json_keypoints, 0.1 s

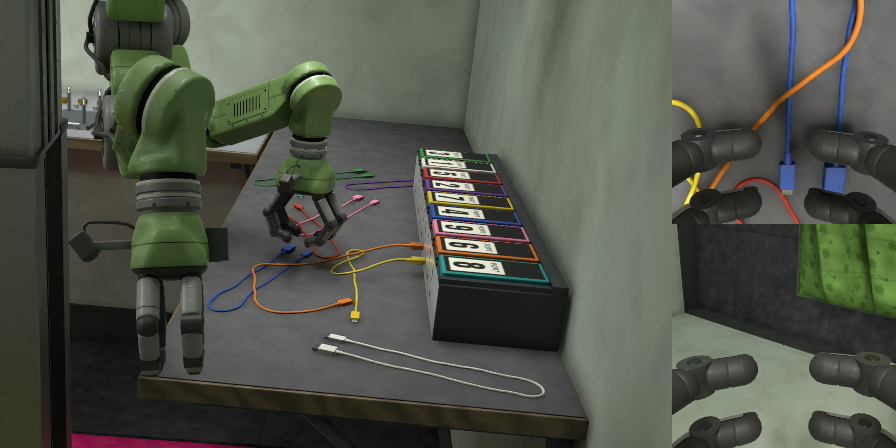R 160 -661 129, 7 -40 -91, 1 91 -40, 26, tips 18 -21 130, 18 21 130, -18 21 130, -18 -21 131. L 338 -22 35, 1 1 -100, -86 50 0, 24, tips 18 20 131, 18 -20 131, -18 -20 131, -18 20 131. Base. Camera 190 -1385 523, 14 94 -31, 99 -12 8
{"right": {"points": [151.3, -612.3, 238.9, 160.0, -681.8, 138.8, 160.3, -639.7, 120.2], "thumb": [18.4, -20.8, 130.5], "index": [18.4, 21.2, 130.4], "middle": [-18.4, 21.2, 130.4], "ring": [-18.4, -21.0, 130.6]}, "left": {"points": [336.7, -23.5, 154.9, 318.8, -11.2, 34.9, 356.5, -33.1, 34.9], "thumb": [18.3, 19.7, 130.9], "index": [18.4, -19.9, 130.8], "middle": [-18.4, -20.0, 130.8], "ring": [-18.4, 19.7, 130.7]}, "base": [0.0, 0.0, 0.000]}

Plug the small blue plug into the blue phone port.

{"right": {"points": [151.2, -612.3, 239.0, 159.9, -681.7, 138.8, 160.2, -639.7, 120.3], "thumb": [18.4, -20.6, 130.7], "index": [18.4, 21.4, 130.5], "middle": [-18.4, 21.4, 130.5], "ring": [-18.4, -20.5, 130.7]}, "left": {"points": [335.8, -23.2, 149.7, 322.6, -6.4, 30.0, 357.0, -26.4, 30.0], "thumb": [18.3, 16.6, 129.4], "index": [18.4, -14.8, 128.8], "middle": [-18.4, -14.9, 128.8], "ring": [-18.4, 15.1, 128.7]}, "base": [-0.1, 0.0, 0.000]}
